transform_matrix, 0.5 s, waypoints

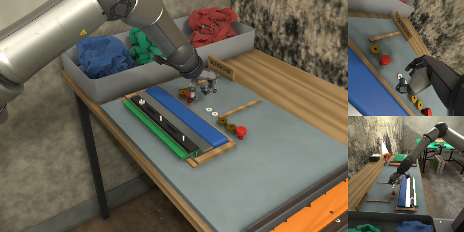R 606 -88 62, -2 0 -100, 99 11 -2, 13, tips 14 21 91, 14 57 92, 5 36 62, -8 34 55. Base. Camera 85 -756 582, 44 69 -57, 83 -55 -3
matrix: -0.114 0.993 -0.016 0.606 0.993 0.114 0.001 -0.088 0.003 -0.016 -1.000 0.062; gripper: 0.013; thumb: 0.014 0.021 0.091; index: 0.014 0.057 0.092; middle: 0.005 0.036 0.062; ring: -0.008 0.034 0.055
base: 0.000 0.000 0.000

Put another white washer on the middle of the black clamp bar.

matrix: -0.262 0.965 -0.006 0.626 0.965 0.262 -0.004 -0.103 -0.003 -0.006 -1.000 0.042; index: 0.014 0.058 0.092; middle: 0.005 0.037 0.062
